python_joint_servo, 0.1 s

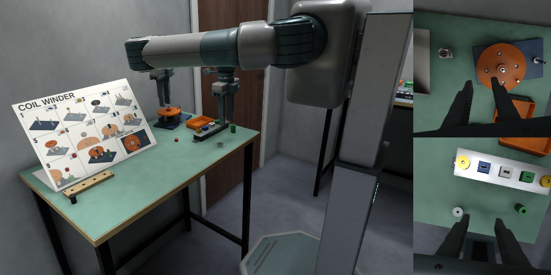R joints 75 8 -89 122 -103 97 -67, 384 55 94, 0 0 -100, 1 -100 0, 48. L joints 85 20 -88 78 -95 89 -110, 697 89 129, 1 0 -100, 21 -98 0, 35. Torso joints 775. Base. Camera -195 936 514, 55 -72 -43, -80 -60 -3
right.servo_j([1.311, 0.133, -1.554, 2.137, -1.802, 1.696, -1.166])
right.gripper.move(0.048)
left.servo_j([1.487, 0.350, -1.537, 1.358, -1.659, 1.556, -1.922])
left.gripper.move(0.035)
torso.move(0.775)
base.move(0.000, 0.000, 0.000)

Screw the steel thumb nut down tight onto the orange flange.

right.servo_j([1.269, 0.026, -1.602, 2.030, -1.868, 1.670, -1.160])
left.servo_j([1.469, 0.515, -1.529, 1.551, -1.663, 1.558, -1.644])
